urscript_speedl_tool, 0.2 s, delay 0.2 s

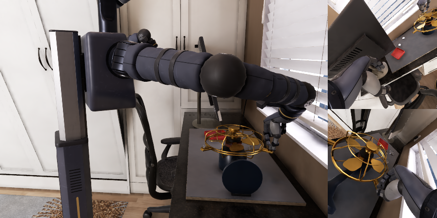R 363 311 749, 0 100 1, -4 -1 100, 9, tips 15 30 124, 15 64 125, 7 45 63, -10 43 56, -22 42 51. L -4 94 1289, -1 100 1, -100 -1 9, 56, tips 15 -11 124, 23 -83 125, 7 -82 125, -10 -40 66, -21 -39 60. Base. Camera 454, 0 23 97, 100 2 0

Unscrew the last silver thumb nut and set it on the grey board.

speedl(in_tool([0.000, -0.003, 0.003, 0.01, 0.01, 0.60]), a=5) # right
rq_move(222) # right
set_thumb([-0.001, -0.019, 0.003]) # right
set_index([-0.001, 0.022, 0.003]) # right
set_middle([0.000, 0.000, 0.000]) # right
set_ring([0.000, 0.000, 0.000]) # right
set_little([0.000, 0.000, 0.000]) # right
speedl(in_tool([0.000, 0.000, 0.000, 0.00, 0.00, 0.00]), a=5) # left
rq_move(105) # left
set_thumb([0.000, 0.000, 0.000]) # left
set_index([0.000, 0.000, 0.000]) # left
set_middle([0.000, 0.000, 0.000]) # left
set_ring([0.000, 0.000, 0.000]) # left
set_little([0.000, 0.000, 0.000]) # left
set_base([0.000, 0.000, 0.00])
